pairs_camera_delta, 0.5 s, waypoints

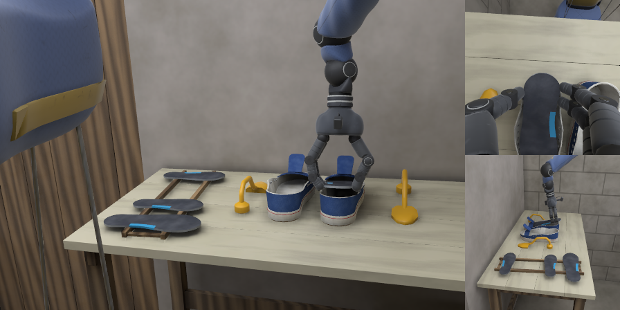R 251 65 1188, -2 100 5, -95 -4 31, 62, tips 0 -45 176, 15 40 178, -15 40 178. Base. Camera 517, -6 -96 -28

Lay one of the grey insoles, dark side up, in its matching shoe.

position x=+7 y=+2 z=+26 rotation rx=+0.7 ry=+0.0 rz=-0.1 grip=-15 thumb thumb_x=+0 thumb_y=+13 thumb_z=-2 index index_x=+0 index_y=-10 index_z=-1 middle middle_x=+0 middle_y=-10 middle_z=-2 | base forward=+0 left=+0 turn_left=+0.0
